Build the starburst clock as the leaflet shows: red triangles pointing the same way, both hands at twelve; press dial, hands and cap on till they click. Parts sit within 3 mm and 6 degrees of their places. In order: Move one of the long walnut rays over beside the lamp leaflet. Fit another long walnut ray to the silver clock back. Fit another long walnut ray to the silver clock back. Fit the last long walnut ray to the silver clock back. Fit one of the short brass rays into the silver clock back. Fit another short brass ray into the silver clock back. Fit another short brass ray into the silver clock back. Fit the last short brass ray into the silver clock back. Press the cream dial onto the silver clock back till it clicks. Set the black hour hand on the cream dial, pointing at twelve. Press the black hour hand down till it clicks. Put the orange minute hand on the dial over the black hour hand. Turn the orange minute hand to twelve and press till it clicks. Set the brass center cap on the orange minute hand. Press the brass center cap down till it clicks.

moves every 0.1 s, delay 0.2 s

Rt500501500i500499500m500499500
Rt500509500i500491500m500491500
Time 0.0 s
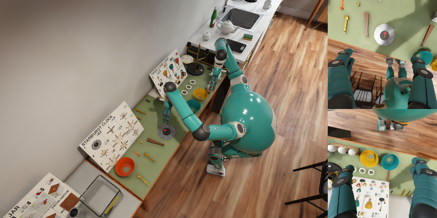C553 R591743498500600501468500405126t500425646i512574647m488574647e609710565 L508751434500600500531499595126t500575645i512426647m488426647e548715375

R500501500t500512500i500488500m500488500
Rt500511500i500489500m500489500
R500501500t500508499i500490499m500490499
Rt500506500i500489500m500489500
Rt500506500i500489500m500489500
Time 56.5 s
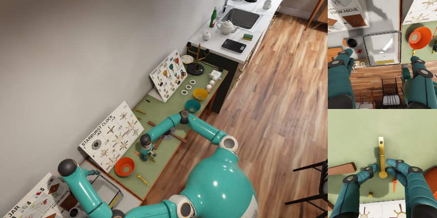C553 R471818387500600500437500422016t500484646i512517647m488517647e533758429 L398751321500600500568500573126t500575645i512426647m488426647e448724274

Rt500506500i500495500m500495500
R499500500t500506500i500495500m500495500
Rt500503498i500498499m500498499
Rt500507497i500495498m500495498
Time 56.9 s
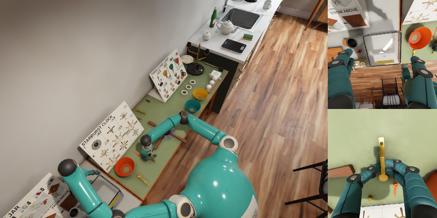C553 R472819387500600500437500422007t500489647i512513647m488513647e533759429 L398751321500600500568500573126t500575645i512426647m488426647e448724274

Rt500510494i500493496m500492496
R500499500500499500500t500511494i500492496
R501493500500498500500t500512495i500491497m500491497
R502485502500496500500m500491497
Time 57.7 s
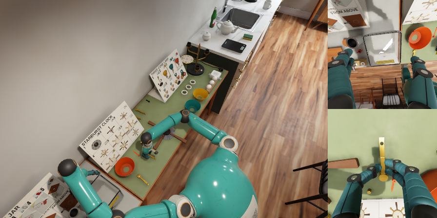C553 R474812390500600500456500410005t500490646i512512647m488512647e536756432 L398751321500600500568500573126t500575645i512426647m488426647e448724274

R518500522500456500500e519499519
R519500522500455500500
R521500521501454500500
R522500519501454500500
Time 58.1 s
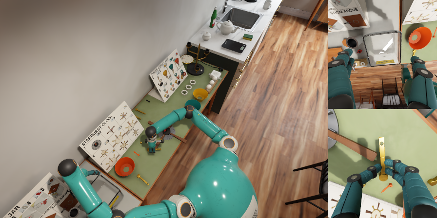C553 R482811400500600500520500402005t500490646i512512647m488512647e544755440 L398751321500600500568500573126t500575645i512426647m488426647e448724274

R523500518500455500500
R525500517500455500500e525501517
R527500516500455500500e525499515
R529500515500455500500e529500516
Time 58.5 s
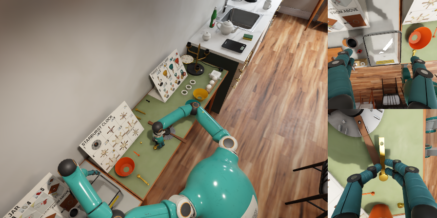C553 R492811408500600500578500438005t500490646i512512647m488512647e555757448 L398751321500600500568500573126t500575645i512426647m488426647e448724274

R530500513500456500500e527500513
R531501511501458499500e527501512
R525504508500467500500e523502509
R519509506500476500500
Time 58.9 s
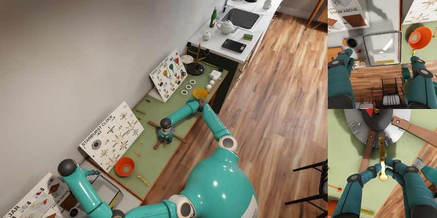C553 R505811414500600500600500500005t500490646i512512647m488512647e568757454 L398751321500600500568500573126t500575645i512426647m488426647e448724274

R510509503500486500500
R504508501
R501505501500499499500
R500502500
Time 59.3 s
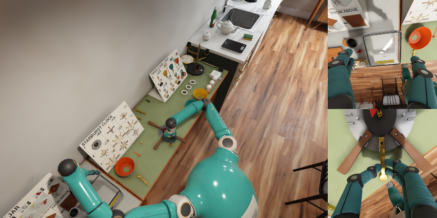C553 R511815415500600500597500523005t500490646i512512647m488512647e573759456 L398751321500600500568500573126t500575645i512426647m488426647e448724274

hold
hold
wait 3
R499500501
R499502502
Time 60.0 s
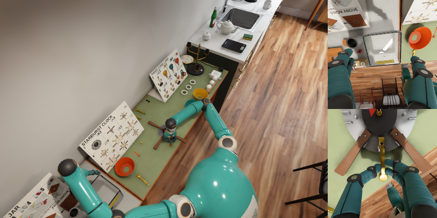C553 R511815415500600500597500524005t500490646i512512647m488512647e573759456 L398751321500600500568500573126t500575645i512426647m488426647e448724274

R499504501
R500506500
R500506500
R500506500
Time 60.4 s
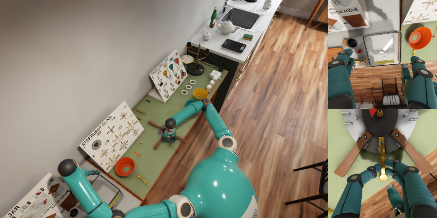C553 R511817415500600500597500524005t500490646i512512647m488512647e573760456 L398751321500600500568500573126t500575645i512426647m488426647e448724274

R500505500
R500504500
hold
hold
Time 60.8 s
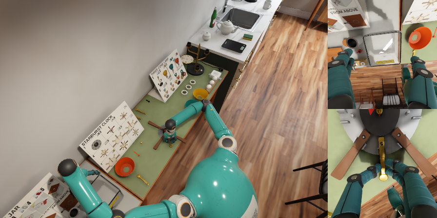C553 R511819416500600500597500524005t500490646i512512647m488512647e573761456 L398751321500600500568500573126t500575645i512426647m488426647e448724274

hold
Rt500505498i500495498m500495498
R500499500t500501500i500499500m500499500
Rt500499500i500502500m500502500
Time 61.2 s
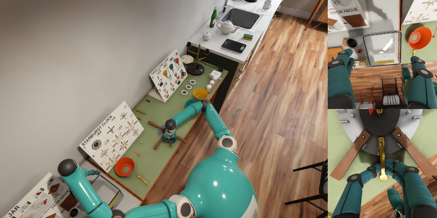C553 R511819416500600500597500524005t500490646i512512647m488512647e573761456 L398751321500600500568500573126t500575645i512426647m488426647e448724274

R500498500t500498500i500503500m500503500
R500493500t500496500i500504500m500504500
R499487499500501501500t500491500i500507500m500507500
R497485496500504501500t500491500
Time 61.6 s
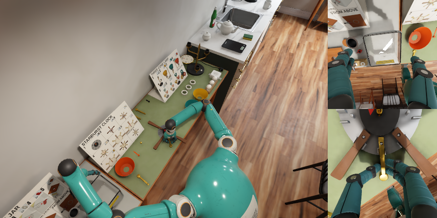C553 R511818415500600500597500524011t500487646i512515647m488515647e573760456 L398751321500600500568500573126t500575645i512426647m488426647e448724274

R494487491500509500500t500493499
R486490479500522499500
R477492467500534499500e464493485
R472496460500541499500e456494478
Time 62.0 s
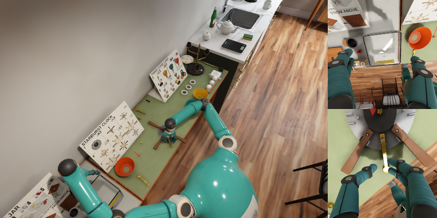C553 R507812411500600500600500506026t500478646i512521647m488521647e567758454 L398751321500600500568500573126t500575645i512426647m488426647e448724274

R469499456500546500500e455496474
R469500456500547500500e457498471
R469500455500548500500e458498467
R469500455500548500500e462498465
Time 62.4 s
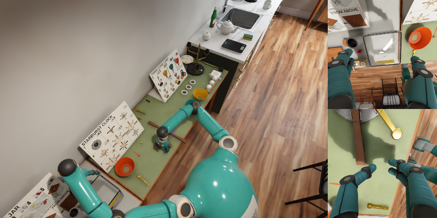C553 R494811392500600500582500443026t500478645i512521647m488521647e548756443 L398751321500600500568500573126t500575645i512426647m488426647e448724274

R469500455500547501500e465496462
R469500455500547501500e468497460
R470501456499547500500e471498458
R469500456499547500500e473497454
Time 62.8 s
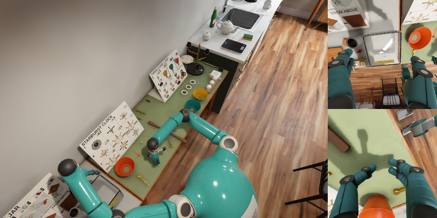C553 R480811372500600500523500403026t500478645i512521647m488521647e531755426 L398751321500600500568500573126t500575645i512426647m488426647e448724274

R469499457500546501500e477496452
R473502460500542501500e482499455
R478503468500535501500e487501461
R486505480500523500500e492502473
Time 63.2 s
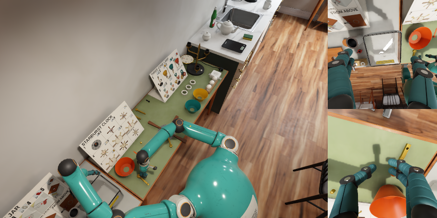C553 R466811353500600500456500410026t500478645i512521647m488521647e520753404 L398751321500600500568500573126t500575645i512426647m488426647e448724274

R493504490500511501500
R497504497500504501500
hold
R500500500
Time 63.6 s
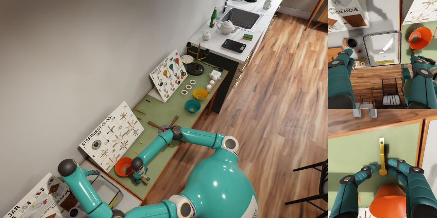C553 R462813348500600500437500423026t500478645i512521647m488521647e518754396 L398751321500600500568500573126t500575645i512426647m488426647e448724274

hold
hold
R500507500t500504500i500494499m500494499
R500514500
R500515500t500504500m500494499
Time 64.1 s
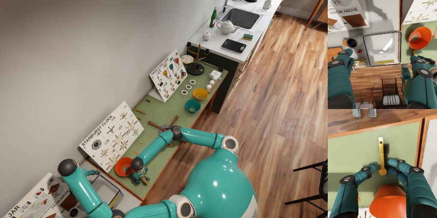C553 R462814348500600500437500423025t500478645i512520647m488520647e518755397 L398751321500600500568500573126t500575645i512426647m488426647e448724274

R500511500t500504500i500495500m500495500
R500506500t500504500i500496500m500496500
Rt500504500i500496500m500496500
Rt500504500i500495500m500495500
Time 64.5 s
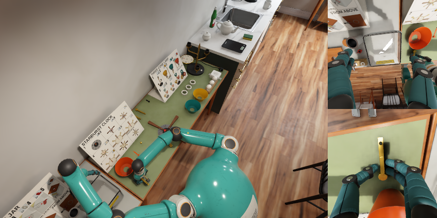C553 R462819348500600500437500422013t500484645i512514646m488514647e518758397 L398751321500600500568500573126t500575645i512426647m488426647e448724274

Rt500504500m500495500
Rt500499500i500495500m500495500
Rt500503499i500498499m500498499
R500499501t500508496i500496497m500496497
R501493502500501500500t500512495i500494497m500494497
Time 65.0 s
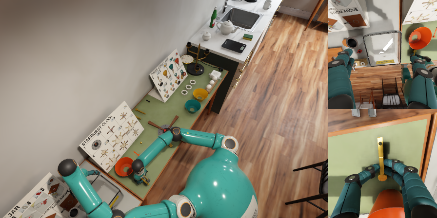C553 R462819348500600500437500422008t500485646i512510647m488510647e518758397 L398751321500600500568500573126t500575645i512426647m488426647e448724274

R504486506500504500500
R512482517500511500500i500493497m500493497
R521482530500520500500m500492497
R529489543499528500500e520488550
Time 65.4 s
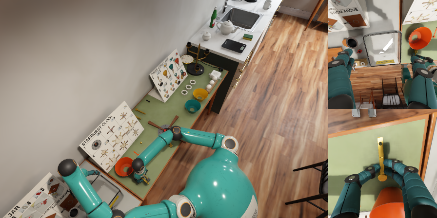C553 R464815350500600500433500426006t500488645i512510646m488510646e519755402 L398751321500600500568500573126t500575645i512426647m488426647e448724274

R534496550499533499500
R536499553500535499500
R536500553500535499500
R536501554500535499500
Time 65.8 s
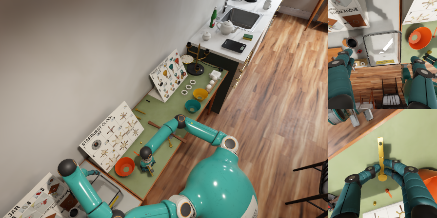C553 R477811369499600500408499461005t500488645i512510646m488510646e531752425 L398751321500600500568500573126t500575645i512426647m488426647e448724274

R536501554500535499500e545495543
R536500554500536499500
R536499553500535499500
R537501554500535499500
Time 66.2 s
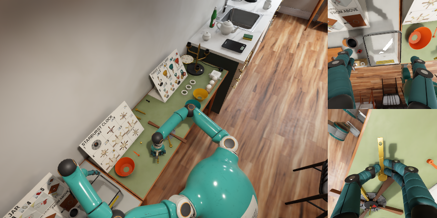C553 R493811393499600500401499514005t500488645i512510646m488510646e551750445 L398751321500600500568500573126t500575645i512426647m488426647e448724274

R537500554500535500500e557496524
R536500553500535500500e557495519
R536499553500535499500e557495514
R535500552500534499500e553494508
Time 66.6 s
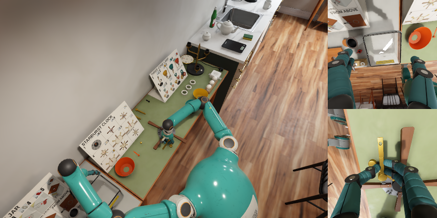C553 R510811417499600500423499564005t500488645i512510646m488510646e577749456 L398751321500600500568500573126t500575645i512426647m488426647e448724274

R533501549500532499500
R527504539500526500500
R519508528500518500500
R510509516500510499500
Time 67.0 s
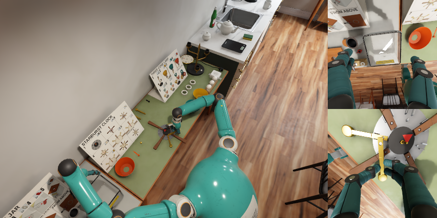C553 R525812438500600500464500593005t500488645i512510646m488510646e598748458 L398751321500600500568500573126t500575645i512426647m488426647e448724274

R503509506
R500505501501501500500
hold
hold
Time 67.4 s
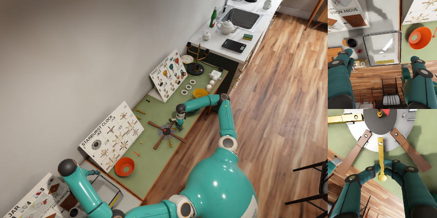C553 R529815444500600500476500597005t500488645i512510646m488510646e602749459 L398751321500600500568500573126t500575645i512426647m488426647e448724274

hold
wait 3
R499501500
R498502501
R499504501
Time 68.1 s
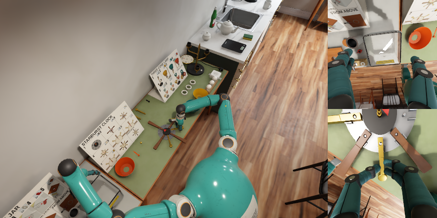C553 R529815444500600500477500597005t500488645i512510646m488510646e601749459 L398751321500600500568500573126t500575645i512426647m488426647e448724274

R500506500
R500507500
R500506500
R500505500
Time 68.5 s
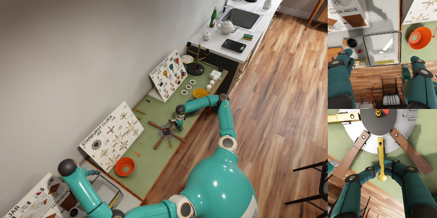C553 R529818444500600500477500597005t500488645i512510646m488510646e601750459 L398751321500600500568500573126t500575645i512426647m488426647e448724274

R500504500
hold
hold
Rt500506498i500495498m500494498
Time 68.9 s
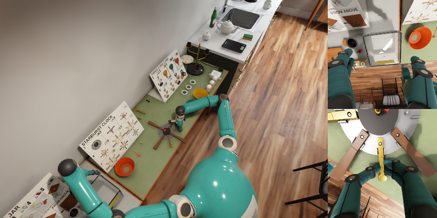C553 R529819444500600500477500597005t500488645i512510646m488510646e601750459 L398751321500600500568500573126t500575645i512426647m488426647e448724274

R500500500t500502499i500498499m500498499
Rt500499500i500501500m500501500
R500498500t500498500i500502500m500502500
R500493500t500497500i500503500m500504500
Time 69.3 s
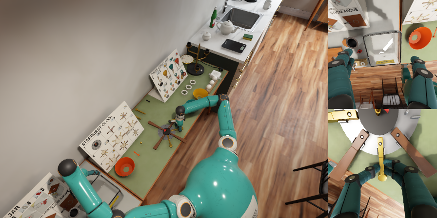C553 R529819444500600500477500597007t500486645i512511646m488511646e601750459 L398751321500600500568500573126t500575645i512426647m488426647e448724274

R500486500t500496500i500504500m500504500
R500478500t500494500i500508500m500509500
R500473500t500495500
R500475500i500506500
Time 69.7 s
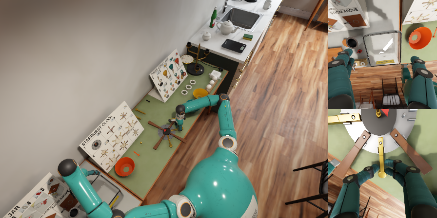C553 R529813444500600500477500597016t500482645i512515646m488515646e601748459 L398751321500600500568500573126t500575645i512426647m488426647e448724274

R500481500500499500500t500498500
R500490500
R500497500
hold
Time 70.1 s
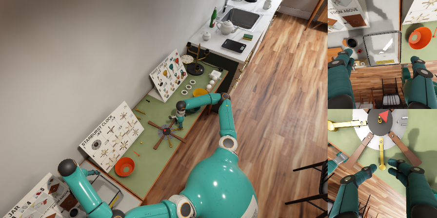C553 R529805444500600500476500597025t500478645i512521646m488521646e602746458 L398751321500600500568500573126t500575645i512426647m488426647e448724274

hold
B502498504
R500500500 B507493516
B514487533
B521481549
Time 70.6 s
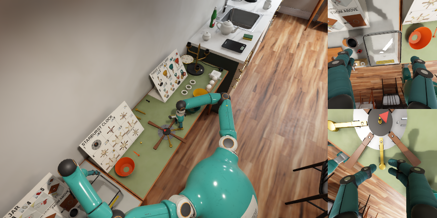C553 R527805445500600501475499597026t500478645i512521646m488521646e599746460 L398751319500600500567500574126t500575645i512426647m488426647e449724273

B526476559
B529474563
B528475562
B525478556
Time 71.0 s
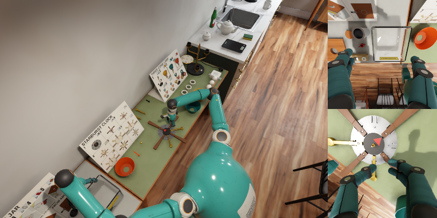C553 R507805449500600500460500592026t500478645i512521646m488521646e573746477 L399751305500600500555500584126t500575645i512426647m488426647e457724267

B520482546
B513488531
B505495513
hold
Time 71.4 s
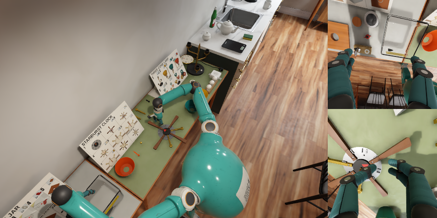C553 R485805451500600500446500584026t500478645i512521646m488521646e549746487 L401751292500600500541500591126t500575645i512426647m488426647e464724263

hold
hold
hold
hold
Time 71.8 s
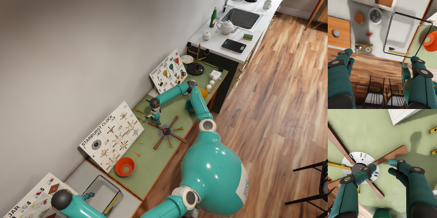C553 R484805450500600500445500584026t500478645i512521646m488521646e549746487 L402751290500600501540500592126t500575645i512426647m488426647e464724263

hold
R500494501500499500500
R498489503500496500500
R493490512500487500500
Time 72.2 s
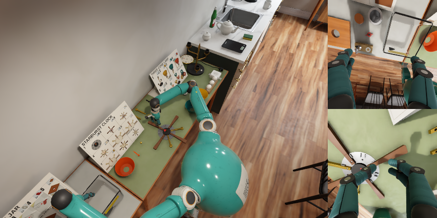C553 R484805450500600500445500583026t500478645i512521646m488521646e549745487 L402751290500600500540500592126t500575645i512426647m488426647e464724263

R487494522500476500500
R479497531500465500500
R474499536501457500500
R470500536501453500500e482505495
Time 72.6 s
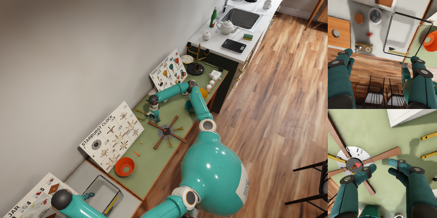C553 R480801457500600500425500566026t500478645i512521646m488521646e548746487 L402751290500600500540500592126t500575645i512426647m488426647e464724263

R466500531501452501500e476503492
R463500524501452501500
R460501518501452501500
R457506512501452501500
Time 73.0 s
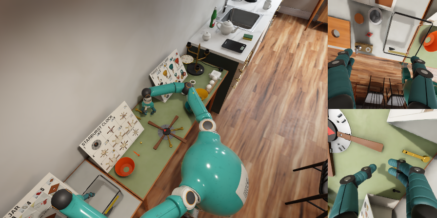C553 R466801472500600500400500501026t500478645i512521646m488521646e537749484 L402751290500600500540500592126t500575645i512426647m488426647e464724263

R455512508501453500500
R457522504501458500500
R463528500501465501500
R476523499501477501500
